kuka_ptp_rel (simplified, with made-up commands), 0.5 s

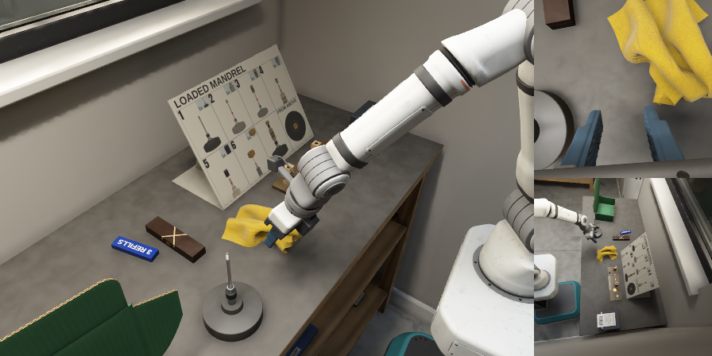R joints -36 16 119 -30 29 -110, 498 257 105, 39 -1 -92, -16 -99 -6, 40. Torso joints 465. Camera 190 775 752, 42 -65 -63, -84 -54 0

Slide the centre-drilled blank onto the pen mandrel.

PTP_REL {A1 12.33, A2 0.66, A3 -1.56, A4 0.55, A5 7.89, A6 8.47}
